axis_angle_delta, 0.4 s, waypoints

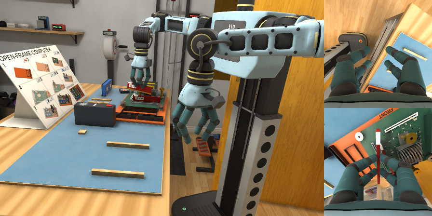R 400 -210 130, 1 0 -100, -76 -65 0, 0, tips 19 -7 130, 19 9 131, -19 9 130, -19 -7 130. L 402 320 142, 0 -1 -100, 100 4 0, 31, tips 19 24 131, 19 -23 131, -19 -24 131, -19 24 131. Base. Camera 666 766 396, -34 -87 -35, -94 34 6

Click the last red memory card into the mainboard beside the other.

right position: -2.7 1.7 -3.2; rotation: 0.00 0.01 1.00 24.8; thumb: 0.0 2.9 -2.0; index: 0.0 -4.4 -4.1; middle: 0.0 -4.2 -3.7; ring: 0.0 4.1 -3.7
left position: 0.0 0.0 0.0; gripper: 3.1; thumb: 0.0 -0.1 0.0; index: 0.0 0.0 0.0; middle: 0.0 0.0 0.0; ring: 0.0 0.0 0.0
base: 0.0 0.0 0.0
